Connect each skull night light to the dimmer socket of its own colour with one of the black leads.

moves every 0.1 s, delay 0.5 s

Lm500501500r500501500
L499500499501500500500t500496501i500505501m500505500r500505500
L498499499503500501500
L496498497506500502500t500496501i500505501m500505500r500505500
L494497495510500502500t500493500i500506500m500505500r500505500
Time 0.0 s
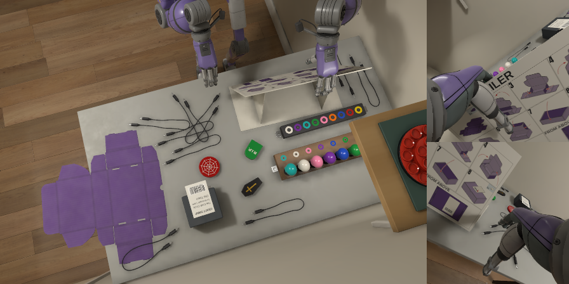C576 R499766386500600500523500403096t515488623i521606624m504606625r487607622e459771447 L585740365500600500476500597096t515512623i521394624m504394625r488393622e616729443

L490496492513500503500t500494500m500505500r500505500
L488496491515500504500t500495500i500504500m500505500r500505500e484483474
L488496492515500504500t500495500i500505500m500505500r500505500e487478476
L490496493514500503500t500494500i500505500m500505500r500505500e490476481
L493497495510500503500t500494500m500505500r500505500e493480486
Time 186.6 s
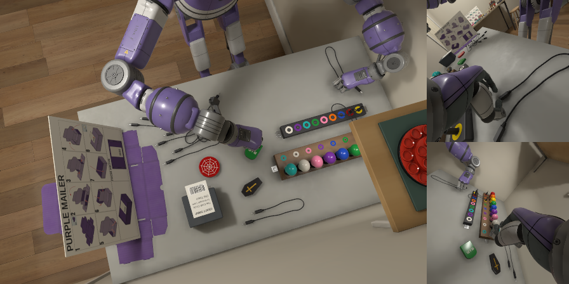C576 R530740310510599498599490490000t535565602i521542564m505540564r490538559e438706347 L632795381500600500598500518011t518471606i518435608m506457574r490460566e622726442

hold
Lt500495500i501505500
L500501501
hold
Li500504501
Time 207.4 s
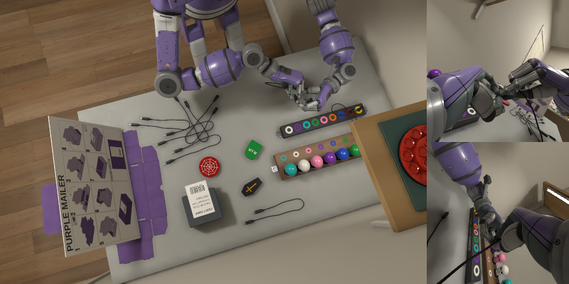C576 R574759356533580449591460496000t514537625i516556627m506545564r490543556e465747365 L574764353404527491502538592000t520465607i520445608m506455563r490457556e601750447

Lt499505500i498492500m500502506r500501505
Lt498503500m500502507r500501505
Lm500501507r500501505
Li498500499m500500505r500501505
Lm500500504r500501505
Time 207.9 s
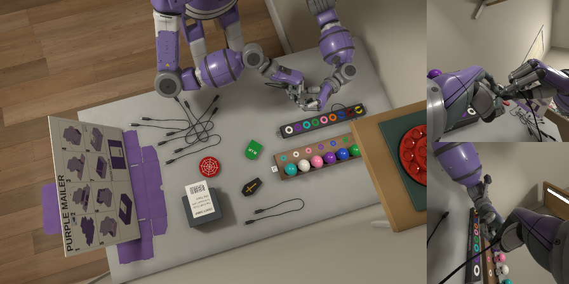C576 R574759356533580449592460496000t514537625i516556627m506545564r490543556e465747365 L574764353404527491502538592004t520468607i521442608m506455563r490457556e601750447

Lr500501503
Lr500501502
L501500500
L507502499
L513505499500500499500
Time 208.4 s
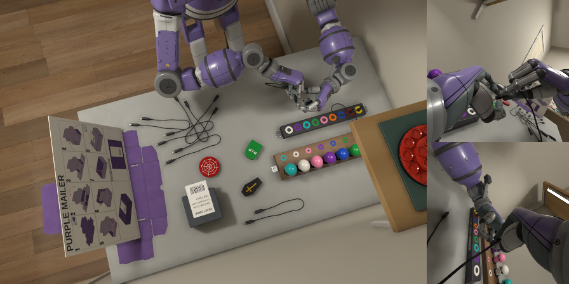C576 R574759356533580449592460496000t514537625i516556627m506545564r490543556e465747365 L574764353404527491502538592011t518471607i518435608m506457572r490459563e601750447

L517507503502498493500
L517507510505496485500e519489520
R500500499501500500500 L514505518507494477500e526483536
R499500498502500500500 L510503523508493472500e529477544
R499499497 L507503525509493471500e530471543
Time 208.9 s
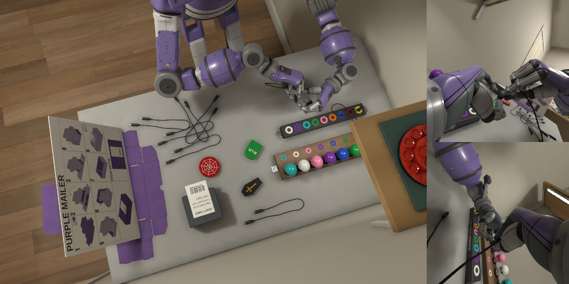C576 R574759356533580449592460496000t514537625i516556627m506545564r490543556e465747365 L577765353404527491503538592011t518472607i518435608m506457574r490460566e602750446

R499499497501500501500e500495494 L508504525509493472500
R499499497502500501500 L511506525508493472500
R499499497 L514508524508493471500
R499500496502499500500 L516511522508493472500
R499499496502499501500 L519512519508493473500
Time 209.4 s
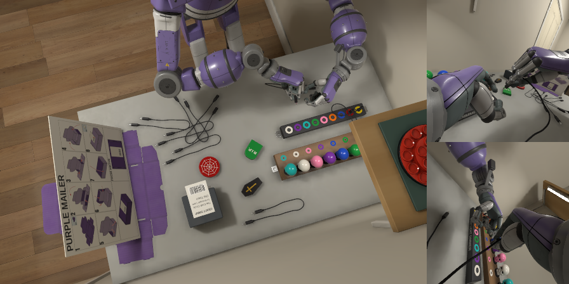C576 R574759355533581451591460496000t514537625i516556627m506545564r490543556e464747365 L585770362425565488506524597011t518472607i518435608m506457574r490460566e615740463

R499499496502500501500 L523517516508493474500
R499499496502500501500 L526520512507493475500
R499499496502500500500 L527524508506495480500
R499499497502499500500 L525525504504497486500
R500500498 L517522502502498492500
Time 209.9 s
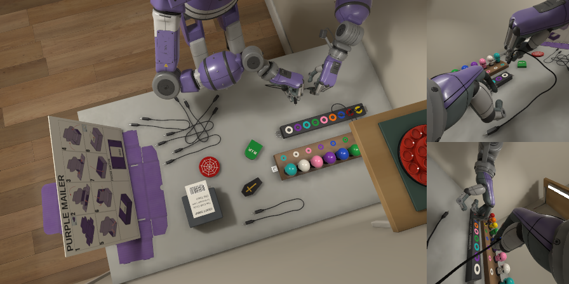C576 R574759354532583454592461495000t514537625i516556627m506545564r490543556e464744362 L594776374469595493501508600011t518472607i518435608m506457574r490460566e624724475

R500500499501500501500 L509515500
L503507500
R500499500 L501502500
hold
hold
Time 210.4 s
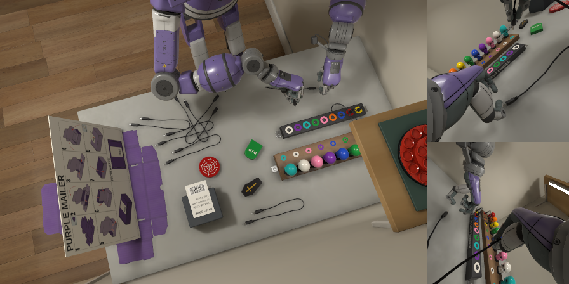C576 R573758352532584457592462495000t514537625i516556627m506545564r490543556e463742361 L608787378499600500494500600011t518472607i518435608m506457574r490460566e623727475

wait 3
L498502500
L496505500
L493508500
L491511501
L492513501
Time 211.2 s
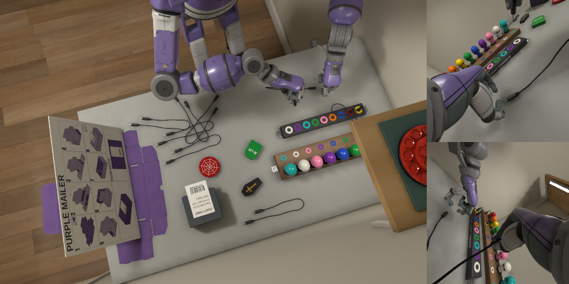C576 R573758352531585457593463494000t514537625i516556627m506545564r490543556e463742360 L609789378500600500494500600011t518472607i518435608m506457574r490460566e622728475

L494514501
L497512500
L499508500
hold
hold
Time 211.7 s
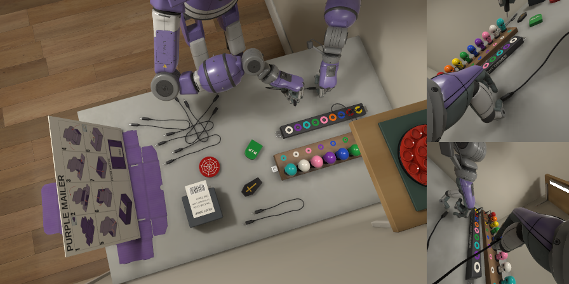C576 R573758352531585457593463494000t514537625i516556627m506545564r490543556e463742360 L605794378500600500494500600011t518472607i518435608m506457574r490460566e620731475

Lt499497500i500502501
Lt500495500i501505501
hold
Lt500497500i500505500
Lt500498500i500505500
Li500505500
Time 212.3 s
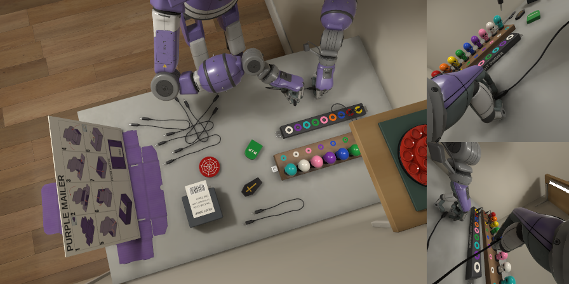C576 R573758352531585457593463494000t514537625i516556627m506545564r490543556e463742360 L604797378500600500494500600010t518471607i518435607m506457574r490460566e619733474

Lt500501500i500501500
Lt500499498i500502498m500499499r500500499
Lt501495496i501505496m500500497r500500497
Lt501492496i501508496
Li501506497m500500497r500500497
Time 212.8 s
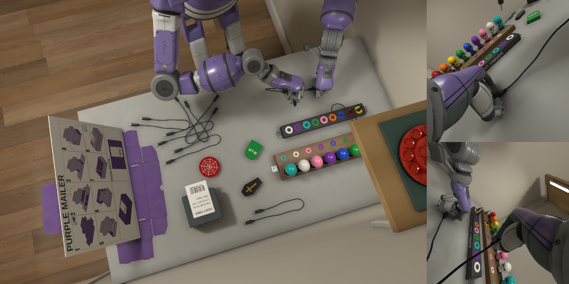C576 R573758352531585457593463494000t514537625i516556627m506545564r490543556e463742360 L604797378500600499494501600002t518466607i518442608m506457574r490460566e619733474

Lt501496499i501504499m500500497r500500497
Lt500498500i500502500m500500497
Lr500499498
hold
L500500500
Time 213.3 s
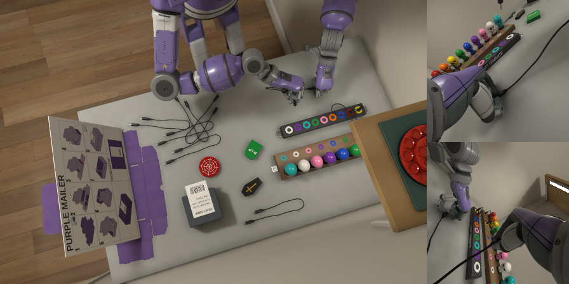C576 R573758352531585457593463494000t514537625i516556627m506545564r490543556e463742360 L604797379500600500494500600000t518465605i519444606m507457571r490460563e619733475

L500495499
R500499500500499500500 L500488498
R500496500501498500500 L500477492498498501500t501496499i501504499m500499501r500500501
R500493500501497501500 L500470486496495502500t501496498i501505498m500499500
R500491500501496502500 L500467480493490505500t501495498r500499500
R500490500502496502500 L499469477490485507500t500494497i501506497m500500499r500499499
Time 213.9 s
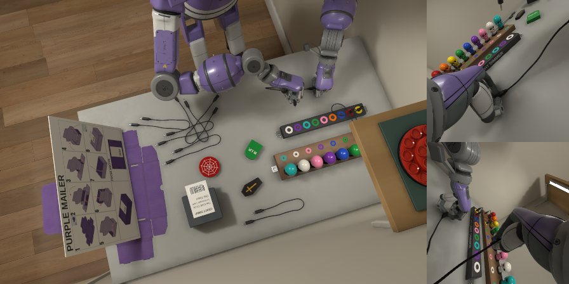C576 R573758352531585457593463494000t514537625i516556627m506545564r490543556e463742360 L604797379500600500494500600001t518466606i519443607m507457568r490459560e619732474

R500489501503496502500 L499470476487482508500t500493497i501507497m500500498r500499498
R500488501502495502500 L498472479486481508500i501507496r500500498
R500488500502495502500 L498471483486480508500t501492496i502508495m500500498r500500498
R499489500502495502500 L498470488486481508500
R500491500502496502500 L498472493487483507500t501490496i502509495m500499498r500499498
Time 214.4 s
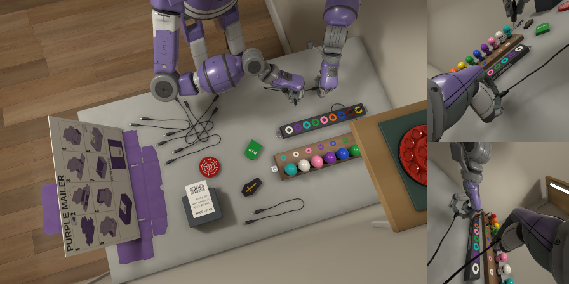C576 R573755352532586460593465498000t514537625i516556627m506545564r490543556e463739357 L604783371495600492483507598000t518465606i519444608m507456568r490459561e619733472

R500492500501497502500 L498476497489486506500
R500495500501498501500 L499482498493490504500
R500497500501499501500 L500490499496494502500t501491495i500510494m500500498r500500499
L499495499
hold
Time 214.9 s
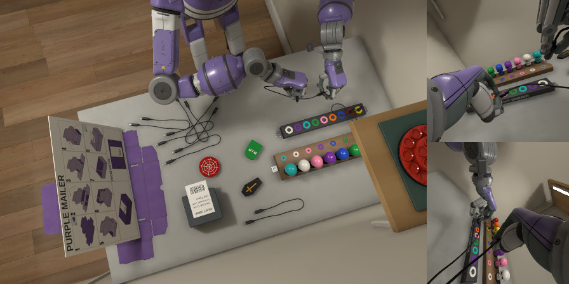C576 R573749353532589466595468505000t514537625i516556627m506545564r490543556e464733352 L603767361488593465448525582000t518465606i520444608m507456565r490458558e611742472

hold
hold
hold
hold
hold
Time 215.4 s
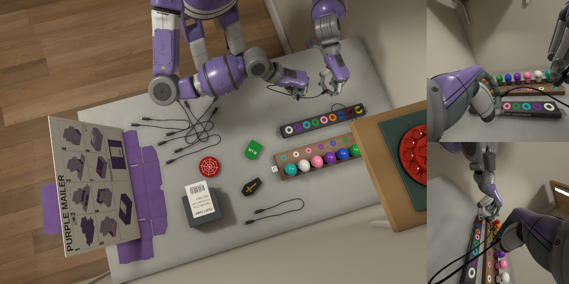C576 R573747353531590469595470507000t514537625i516556627m506545564r490543556e465731351 L603760360488588454437529572000t518464606i520444608m507455563r490457556e607746472

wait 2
B504504507
B512512520
B521520535
L505502499500500501500 B526525542
L503502499 B525525541
B519519532
B510509517
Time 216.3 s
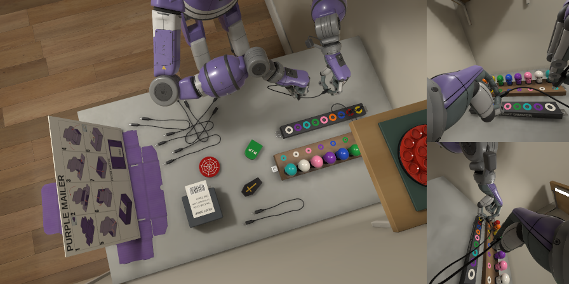C576 R577747354532590469595469509000t514537625i516556627m506545564r490543556e470731349 L606760362490588454435529570000t518464606i520444608m507455563r490457556e610746473

hold
hold
hold
hold
hold
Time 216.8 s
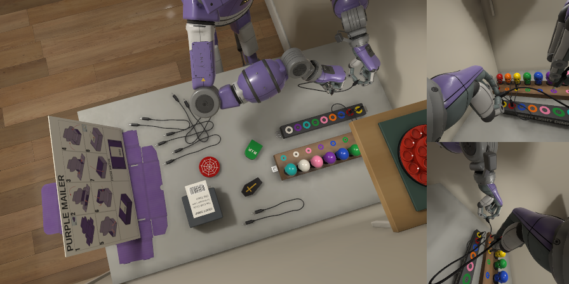C576 R605748359535590473593470521000t514537625i516556627m506545564r490543556e497731341 L633761370495588453427529562000t518464606i520444608m507455563r490457556e620746481

Lt502491496i500511493
hold
hold
hold
hold
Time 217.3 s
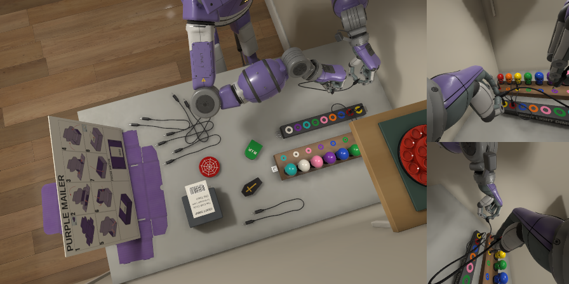C576 R603747359535590473593470520000t514537625i516556627m506545564r490543556e496731341 L631760370495588453427529562000t518464606i520444608m507455563r490457556e620746481

hold
Lt503490494i496510492
hold
hold
Li500509494
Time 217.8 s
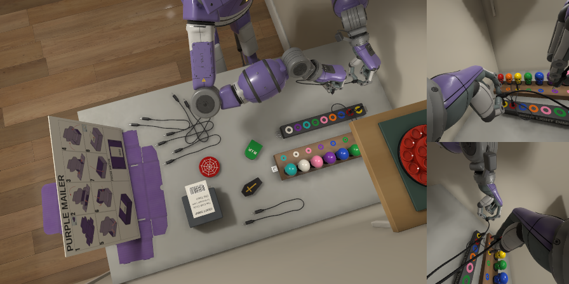C576 R603747359535590473593470520000t514537625i516556627m506545564r490543556e496731341 L631760370495588453427529562000t518465608i525446608m507455563r490457556e620746481

hold
hold
Li495510493
hold
hold
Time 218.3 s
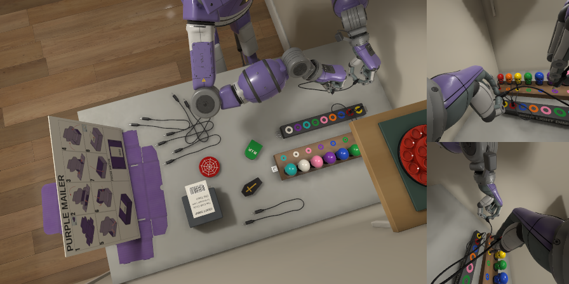C576 R603747359535590473593470520000t514537625i516556627m506545564r490543556e496731341 L631760370495588453427529562000t519465607i522445608m507455563r490457556e620746481

Lt503489494i499509494
hold
hold
hold
hold
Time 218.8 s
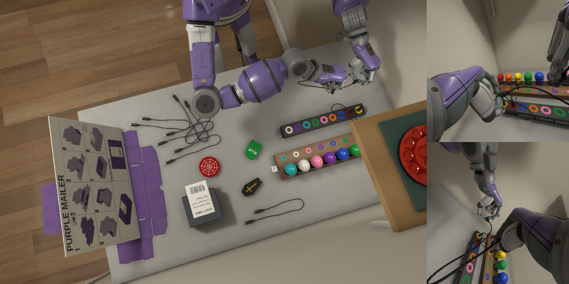C576 R603747359535590473593470520000t514537625i516556627m506545564r490543556e496731341 L631760370495588453427529562000t519465607i521446608m507455563r490457556e620746481

hold
hold
hold
hold
hold
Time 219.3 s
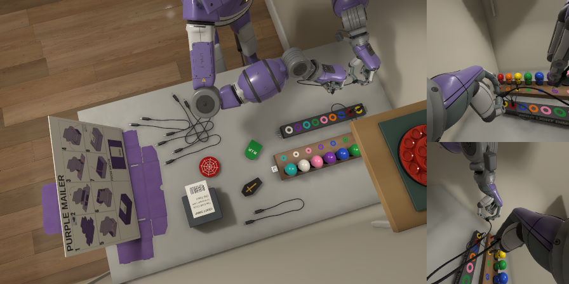C576 R603747359535590473593470520000t514537625i516556627m506545564r490543556e496731341 L631760370495588453427529562000t520465607i524446608m507455563r490457556e620746481

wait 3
R503503499501498502500 L499499500498500501500
R508508497501495503500 L499498501496501502500
R516512493502490506500 L498496502492501503500
R523516490504486509500 L497495503488502504500
R530518486505483512500 L497493504485502505500
R535520484505481513500 L496493504483502506500
R535523485505481512500 L495492504482502506500
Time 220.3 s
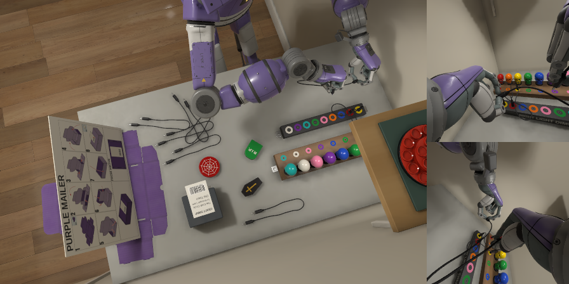C576 R604748358534591475593471522000t514537625i516556627m506545564r490543556e498730340 L631760370494587451427529561000t520465607i524446608m507455563r490457556e620746482

R531528487505482511500 L495493504482503506500
R522534491503486508500 L496494503484503506500
R513539494502491505500 L497495502487502505500
R505535497501496503500 L498497501492501503500
R501523498 L498498500495500502500
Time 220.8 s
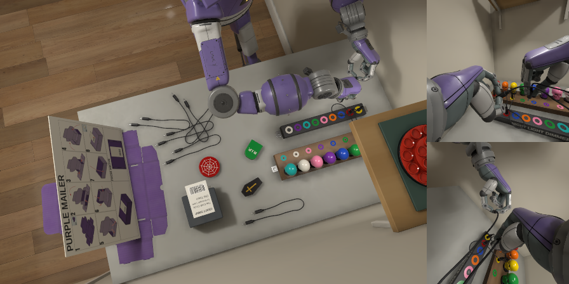C576 R618758352521597490587486547000t514537625i516556627m506545564r490543556e518720339 L629756371485571432426538556000t520465607i524446608m507455563r490457556e613747492

R500512499 L499499500498500501500
hold
hold
hold
hold
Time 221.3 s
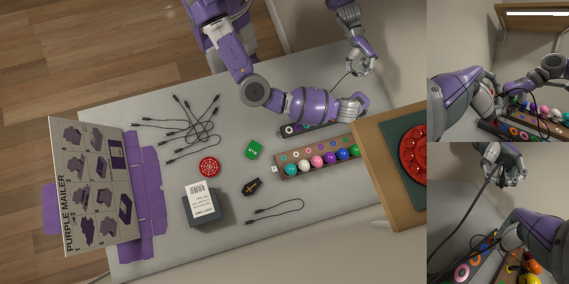C576 R626775349511599498578492562000t514537625i516556627m506545564r490543556e533722347 L627753372477553418425543549000t520465607i524446608m507455563r490457556e607748496

hold
hold
hold
hold
hold
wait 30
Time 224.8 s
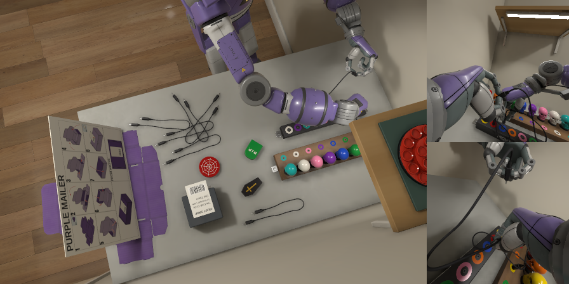C576 R626777349511599498578493562000t514537625i516556627m506545564r490543556e533723348 L627752372477552418424543549000t520465607i524446608m507455563r490457556e607748496

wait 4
R500500504
R499501508
R499504507
R500505501
R501504494
R501501488
R501500486
R501500487
R500499495
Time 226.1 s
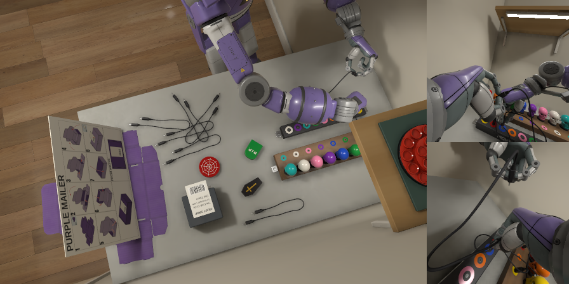C576 R626778351511599498578493562000t514537625i516556627m506545564r490543556e532724348 L627752372477552418424543549000t520465607i524446608m507455563r490457556e607748496

R500496504
R499496509
R499496509
R499498506
hold
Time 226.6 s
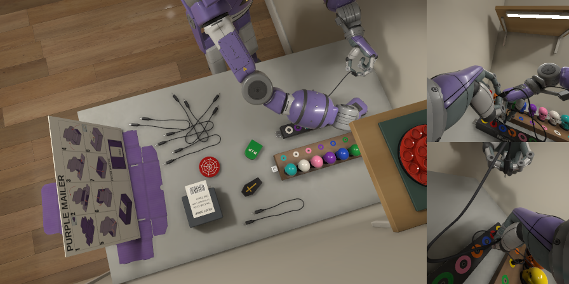C576 R627779346511599498578492562000t514537625i516556627m506545564r490543556e534723349 L627752372477552418424543549000t520465607i524446608m507455563r490457556e607748496

hold
hold
hold
hold
hold
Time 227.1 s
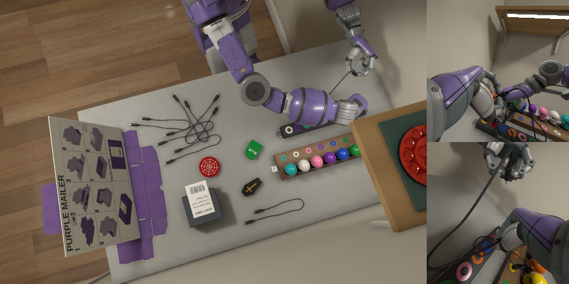C576 R626777349511599498578493562000t514537625i516556627m506545564r490543556e533723348 L627752372477552418424543549000t520465607i524446608m507455563r490457556e607748496

R501501500499500500500
R501503500
R501506500
R500508500
R500508500
R499507500
R499506500
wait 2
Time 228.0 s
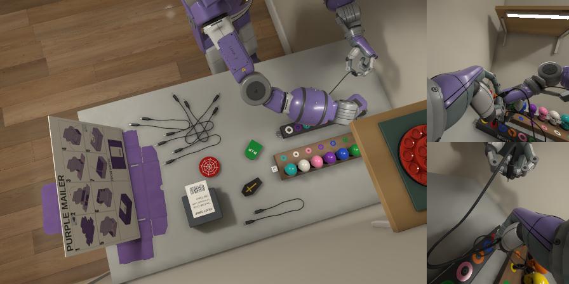C576 R627779349511599497578493562000t514537625i516556627m506545564r490543556e533724349 L627752372477552418424543549000t520465607i524446608m507455563r490457556e607748496

hold
hold
R500502500t504530487i505469485r500500501
R500504500t506539480i508460477
R499506500t506540479i508460476
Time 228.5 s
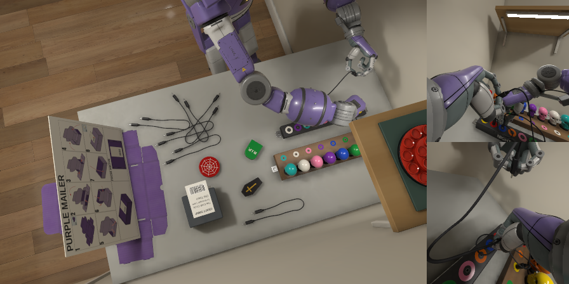C576 R626781349511599497578493562000t514537625i516556627m506545564r490543556e533725349 L627752372477552418424543549000t520465607i524446608m507455563r490457556e607748496

R499508500r500501500
R499509499m500501499
R499511499
R499512499
R499513499
R499512499
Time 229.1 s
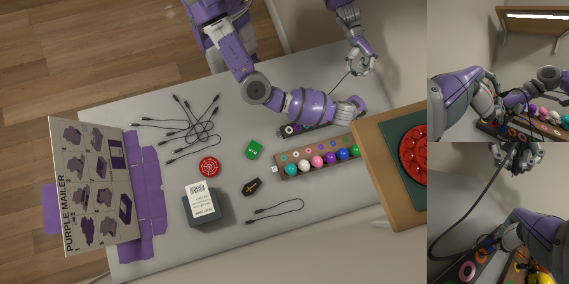C576 R626782349511599497578493562000t511538625i516555626m506545563r490543556e533725350 L626752372477552418424543549000t520465607i524446608m507455563r490457556e607748496

hold
Rt519536482i506469480r500500499
hold
hold
R500503497t519534483i505470480
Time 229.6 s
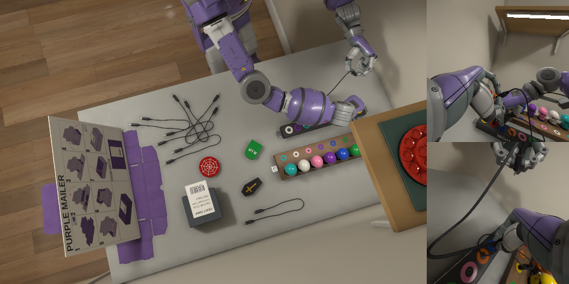C576 R626783350512599498578492562000t500540622i518547624m506546562r490543556e534726350 L626752372477552418424543549000t520465607i524446608m507455563r490457556e607748496

R501499499499500500500t518524490i503481488m500499504r500499503
R501498499t514503499i499502498m500498507r500497506
R501498499t512488503i498518502m500498511r500499507
Rt512486503i497521502m500499510r500498507
R501498500t515487502i496520501m500499507r500499505
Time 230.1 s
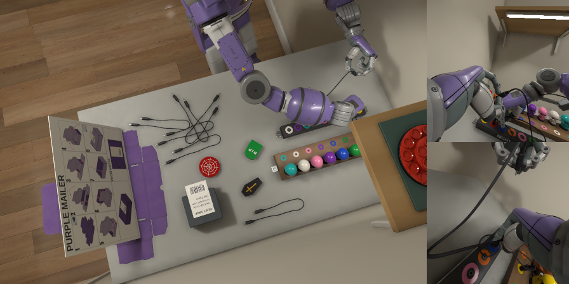C576 R626784351512599498578492562000t499542621i518546624m506546562r490543555e533726350 L626752372477552418424543549000t520465607i524446608m507455563r490457556e607748496

R500495500t513492501i498509500m500501505 L500501499
R500487500t505498500i499501500m500501505 L501500498499500501500
R499473499500499500500t499501500m500502504e496487489 L501498495498500502500
R499461498500498499500t497502500i500497500m500501500e494483486 L502497492498500503500
R497452497501495495500m500500498e491483485 L503495488497501504500
